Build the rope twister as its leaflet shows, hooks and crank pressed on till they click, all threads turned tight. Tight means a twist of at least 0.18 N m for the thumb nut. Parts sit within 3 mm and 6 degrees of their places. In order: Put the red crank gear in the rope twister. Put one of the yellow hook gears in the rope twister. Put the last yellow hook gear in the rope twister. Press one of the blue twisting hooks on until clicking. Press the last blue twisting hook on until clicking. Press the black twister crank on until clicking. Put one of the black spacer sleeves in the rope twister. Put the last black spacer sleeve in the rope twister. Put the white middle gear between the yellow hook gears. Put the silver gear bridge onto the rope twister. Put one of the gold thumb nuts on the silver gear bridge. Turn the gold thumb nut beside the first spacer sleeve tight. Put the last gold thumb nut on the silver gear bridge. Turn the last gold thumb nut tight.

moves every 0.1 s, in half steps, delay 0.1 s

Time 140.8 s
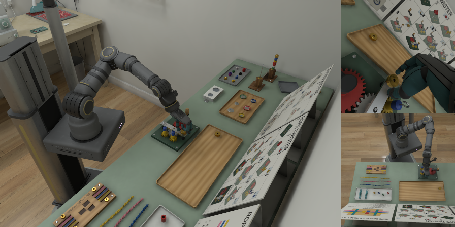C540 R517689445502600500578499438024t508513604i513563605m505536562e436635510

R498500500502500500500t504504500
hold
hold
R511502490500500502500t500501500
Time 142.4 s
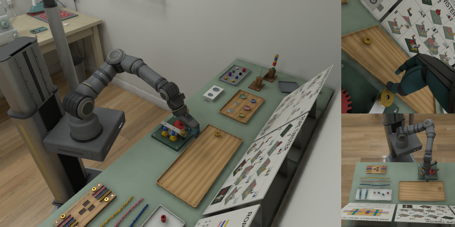C540 R524689439501600501578500438013t515524603i513563605m505536562e443636505

R471500499t495496501
R475500508t497494501
R480500516t499491501
R490500524t501490501
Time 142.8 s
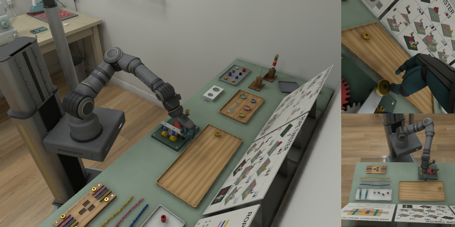C540 R520689439501600501578500438011t508526603i513563605m505536562e441634506

R497500528500500502500t503488502
R509502529t505487502
R518500527t508486502
R526502521t510487502
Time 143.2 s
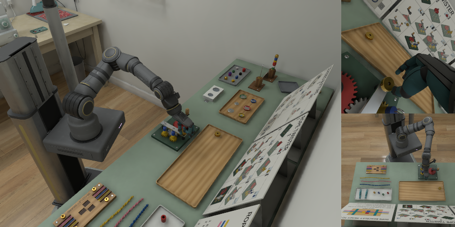C540 R519689441500600500578500438016t502521602i513563605m505536562e439635508

R529500515t516488502
R526496519t520491503
R519488521t523499502
R507480512500496500500t518509501
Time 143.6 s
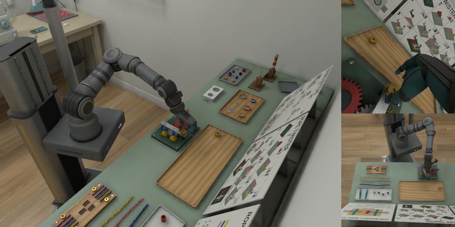C540 R523689444500600500579500439034t512503604i513563605m505536562e440636507

R491474504500488500500t502509500e487486501
R478478499500482498500t494508500
R468486496500480498500t492506500
R468498496500480500500
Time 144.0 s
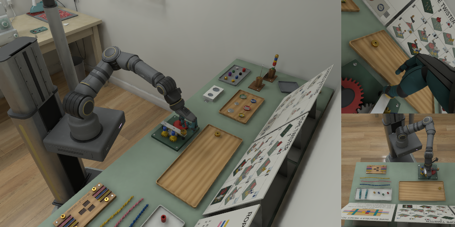C540 R521686445500600500583500444023t516514605i513563605m505536562e439634508

R470504495500480500500
R482510498500480500500
R490514498500480500500
R497516497500480500500
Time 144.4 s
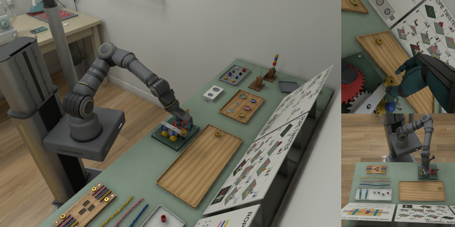C540 R517686445501600500588499453021t513516605i513563605m505536562e435629507

R499518498500480500500
R500514498500480500500
R500510498500480500500
R500504498500484500500
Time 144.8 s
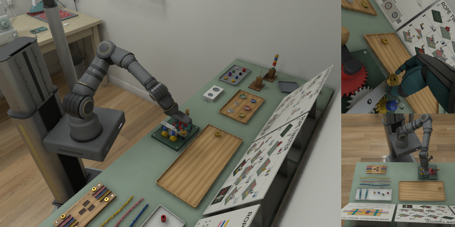C540 R517689445501600500593499463021t513516605i513563605m505536562e435625504

hold
hold
Rt500503500i500497500
Rt500505500i500495500
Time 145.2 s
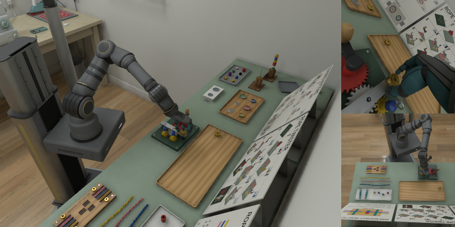C540 R517689445501600500595499469021t513516605i513563605m505536562e435623502

Ri500495500
Rt500505500i500495500
Rt500505500i500495500
Rt499500500i500494500
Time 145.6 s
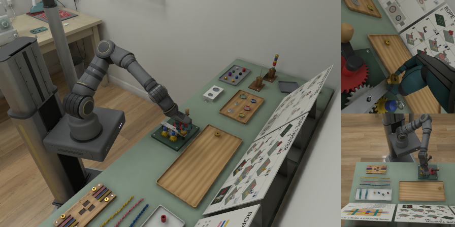C540 R517689445501600500595499469013t513521605i513557606m505536562e435623502

Rt500507498i501493498
Rt501519494i502482494m500500498
Rt503529488i504473488m500500497
Rt503530487i505472487
Rt503531487i505471486m500500497
Rt503530487
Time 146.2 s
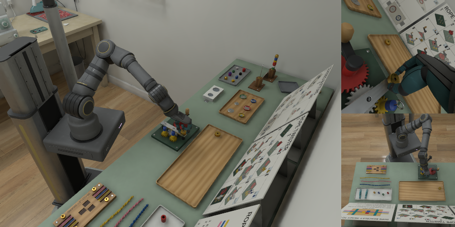C540 R517689445501600500595499469010t513523604i513555605m505536559e435623502

Rm500500497
Rt504530487
hold
Rm501500498
hold
R500500498500510500500
R500500498500524500500m500501499
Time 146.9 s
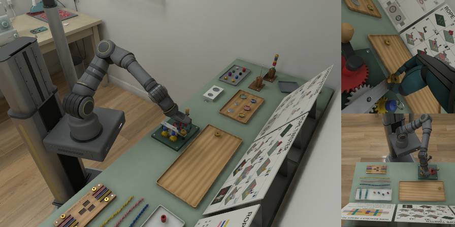C540 R517689445501600500595499469010t513523604i513555605m506536554e435623502

R500500498500536500500
R500500498500540500500
R500500498500538500500
R499500496500536500500e505548530
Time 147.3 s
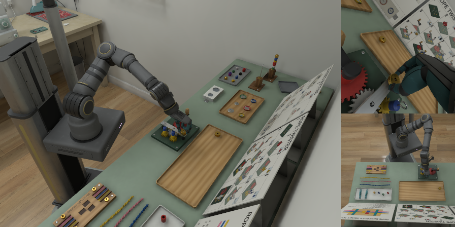C540 R517689445501600500588499452010t510523604i513555605m506537554e435627505

R499500496500532500500t509530487m500501499
R499500496500530500500
R499500496500526500500
R499500496501524502500
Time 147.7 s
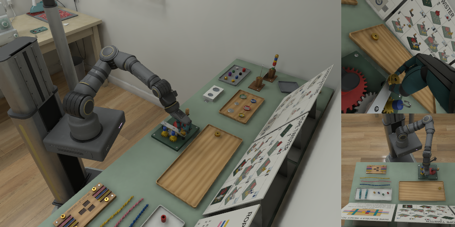C540 R517689445501600500578499438011t509523604i514555605m506538553e435634510

R499500498501518502500
Rt511531487i504472487
R499500498500506500500
hold
